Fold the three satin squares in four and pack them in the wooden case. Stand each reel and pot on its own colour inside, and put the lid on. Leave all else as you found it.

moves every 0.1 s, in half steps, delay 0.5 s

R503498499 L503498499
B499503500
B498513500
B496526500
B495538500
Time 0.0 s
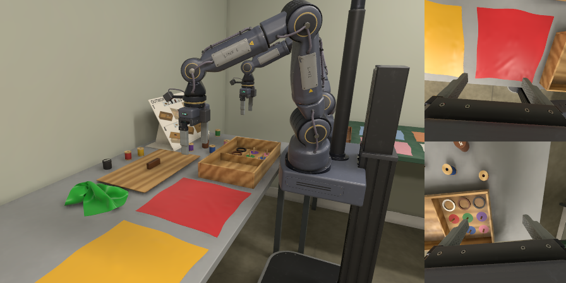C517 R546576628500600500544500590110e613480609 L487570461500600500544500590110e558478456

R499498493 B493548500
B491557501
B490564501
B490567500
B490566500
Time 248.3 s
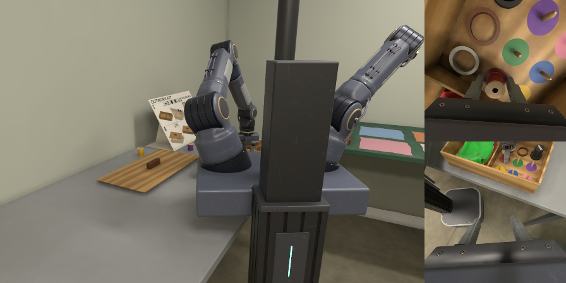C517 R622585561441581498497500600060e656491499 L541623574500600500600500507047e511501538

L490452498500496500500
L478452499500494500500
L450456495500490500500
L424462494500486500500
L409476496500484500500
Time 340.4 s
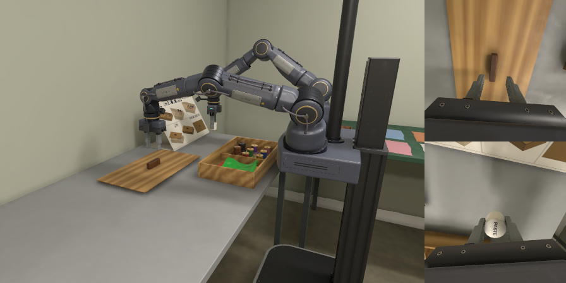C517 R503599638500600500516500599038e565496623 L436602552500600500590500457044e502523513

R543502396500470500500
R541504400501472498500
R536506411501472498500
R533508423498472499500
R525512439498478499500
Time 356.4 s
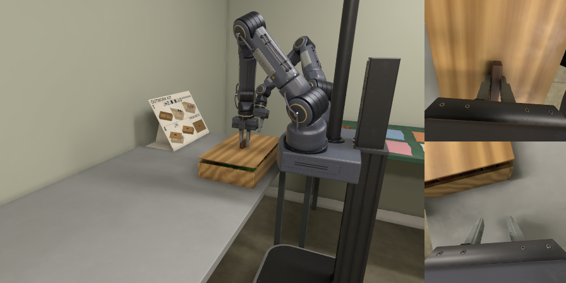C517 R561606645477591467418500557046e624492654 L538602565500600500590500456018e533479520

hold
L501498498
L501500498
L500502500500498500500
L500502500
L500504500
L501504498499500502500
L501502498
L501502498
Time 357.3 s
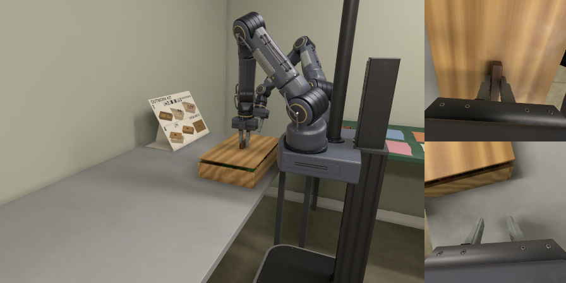C517 R561606645477591467418500557046e624492654 L537602565500600500590500456018e532479521

L501502498
L502504496
L502504496
L502504496
L501502498
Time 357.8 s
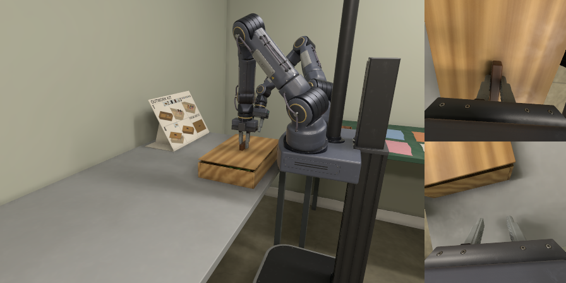C517 R561606645477591467418500557046e624492654 L537604566500600499590500457018e532480523

L501502498
L501504498
L501504498
L499506497
L501496498
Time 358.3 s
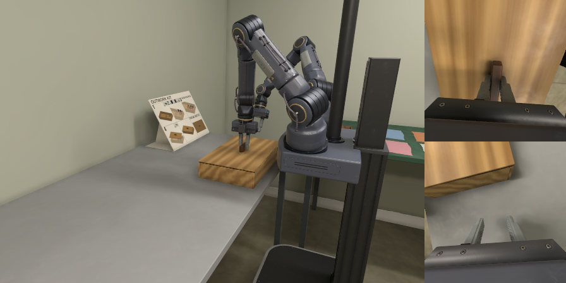C517 R561606645477591467418500557046e624492654 L537606565500600499590500457018e532481524

hold
hold
hold
hold
hold
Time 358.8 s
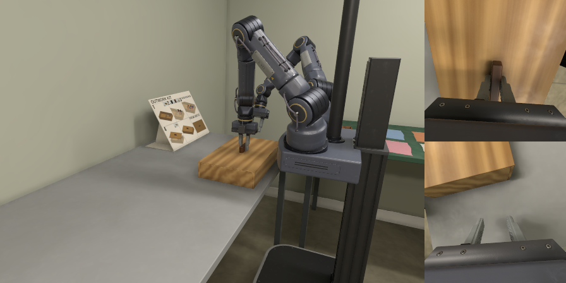C517 R561606645477591467418500557046e624492654 L537607566500600500590500457018e532482525

L500498496
L500502496
L500506496
hold
L501508498
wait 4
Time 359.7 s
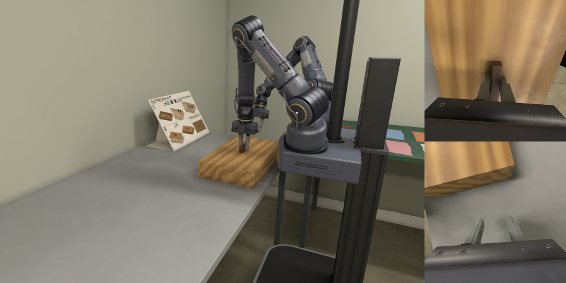C517 R561606645477591467418500557046e624492654 L537607566500600500590500457018e532481525

hold
hold
hold
L501496498
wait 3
L501496498500500500540
L501500498500500500540
L501500498500500500540
L502500496500500500540
L502500496500500500537
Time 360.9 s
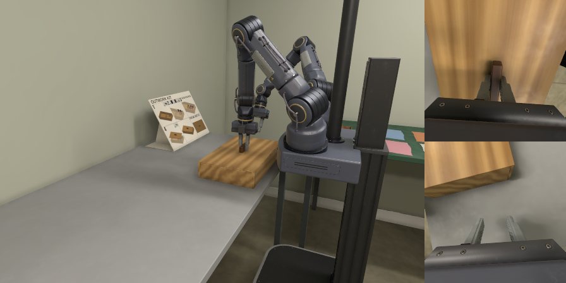C517 R561606645477591467418500557046e624492654 L537607566500600499590500457018e532481525

hold
L501498498
hold
hold
hold
L500492496
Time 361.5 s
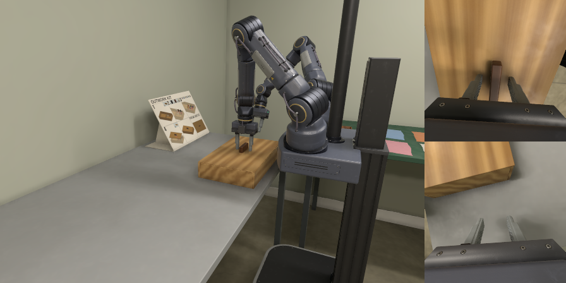C517 R561606645477591467418500557046e624492654 L537607566500600499590500456059e532482525

L500482496
L500466496
L502454496
L502448496
L497450492503498499500
L486452474505498498500
L472454450505498498500
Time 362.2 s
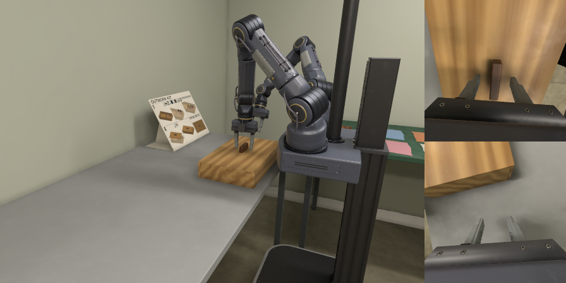C517 R561606645477591467418500557046e624492654 L537605565500600499590500456060e532481524

L461460427506498496500
L455464416506496496500
L451470410508496497500
L453476410508498497500
L453480415508498497500
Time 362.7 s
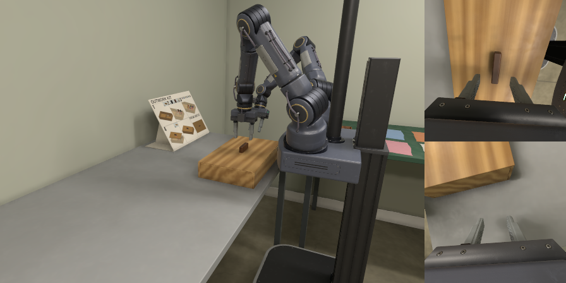C517 R561606645477591466418500557046e624492654 L535592562501600502590500457060e535474512

L455484416508496497500
L456486418508496497500
L457486417508496497500
L456488414508496497500
L455490411508496497500
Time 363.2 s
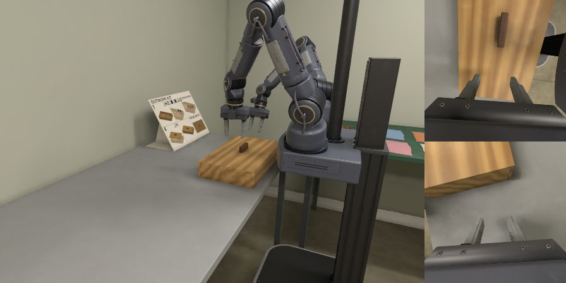C517 R561606645477591467418500557046e624492654 L523584541503600509591500460060e540470487

L453492410509496495500
L453492410509496495500
L461496425508498497500
L473498444504498500500
L487500470
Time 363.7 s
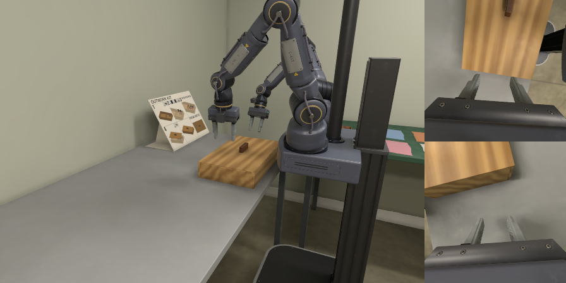C517 R561606645477591467418500557046e624492654 L511581519506598516593500463060e549468472

hold
L501498498500500500500
hold
hold
hold
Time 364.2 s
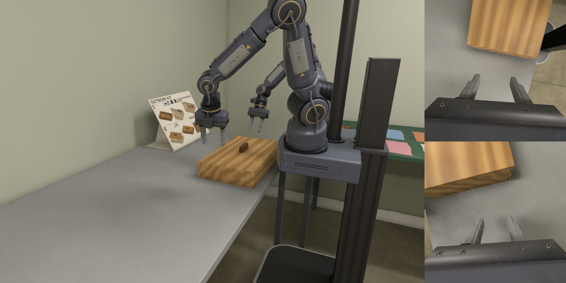C517 R561606645477591467418500557046e624492654 L501579501508597523594500466060e551469467

hold
hold
hold
hold
hold
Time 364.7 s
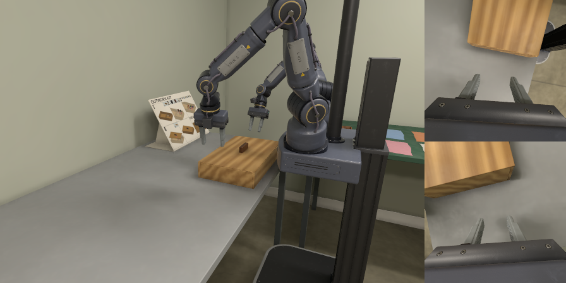C517 R561606645477591467418500557046e623492654 L501579500508597523594500466060e551469467

hold
hold
hold
hold
hold
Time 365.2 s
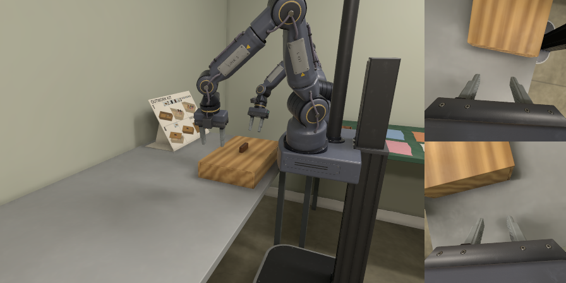C517 R561606645477591467418500557046e624492654 L501579500508597523594500466060e551469467

done
